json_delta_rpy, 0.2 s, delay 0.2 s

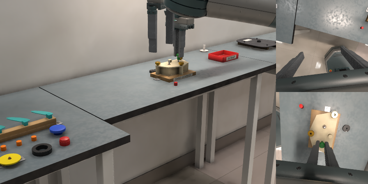R 653 -164 94, 0 0 -100, 92 -40 0, 18. L 560 259 229, 0 0 -100, 0 -100 0, 128. Camera 91 1384 491, 42 -85 -33, -90 -44 -1

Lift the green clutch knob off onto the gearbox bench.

{"right": {"position": {"x": -34.3, "y": 15.7, "z": -12.7}, "grip": 0.01}, "left": {"position": {"x": 0.2, "y": 0.2, "z": -0.3}}}
